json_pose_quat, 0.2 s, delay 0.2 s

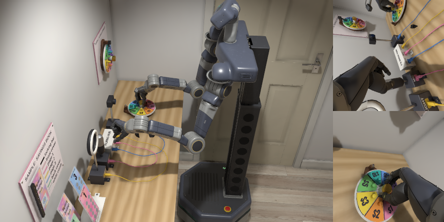R 515 -126 874, 0 0 -100, 67 -74 0, 24, tips 16 28 124, 25 66 125, 6 68 125, -10 42 56, -22 42 51. L 581 346 992, 62 17 -77, -26 97 0, 8, tips 15 -30 124, 15 -63 126, 7 -44 74, -10 -40 66, -22 -40 59. Base. Camera 242 1578 2148, 5 -79 -62, -100 -7 1
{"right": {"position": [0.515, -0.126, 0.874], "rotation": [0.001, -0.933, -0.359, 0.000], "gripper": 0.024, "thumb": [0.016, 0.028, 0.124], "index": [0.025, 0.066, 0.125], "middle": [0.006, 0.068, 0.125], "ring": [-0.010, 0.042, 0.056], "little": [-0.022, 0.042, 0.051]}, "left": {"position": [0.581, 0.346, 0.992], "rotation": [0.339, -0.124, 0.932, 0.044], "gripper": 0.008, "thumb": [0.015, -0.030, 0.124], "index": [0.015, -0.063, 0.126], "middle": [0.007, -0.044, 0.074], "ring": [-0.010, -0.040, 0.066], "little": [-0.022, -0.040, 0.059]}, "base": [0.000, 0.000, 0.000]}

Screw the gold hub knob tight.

{"right": {"position": [0.514, -0.126, 0.874], "rotation": [-0.001, -0.989, -0.150, -0.001], "gripper": 0.009, "thumb": [0.017, 0.042, 0.120], "index": [0.023, 0.058, 0.123], "middle": [0.005, 0.059, 0.122], "ring": [-0.011, 0.043, 0.055]}, "left": {"thumb": [0.015, -0.031, 0.124], "middle": [0.007, -0.044, 0.075], "little": [-0.021, -0.039, 0.058]}}
